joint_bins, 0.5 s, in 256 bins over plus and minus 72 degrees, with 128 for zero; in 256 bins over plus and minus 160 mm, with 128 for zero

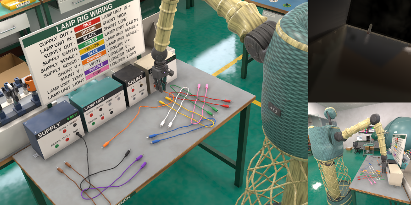R joints 161 66 -61 103 -51 -11 45, 243 -833 832, 1 -6 -100, -96 -28 0, 13. Torso joints 805. Base. Camera 936 714 2064, -30 -73 -62, -89 44 -8

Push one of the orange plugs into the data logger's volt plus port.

126 126 128 130 128 130 129 54 128 128 128 128
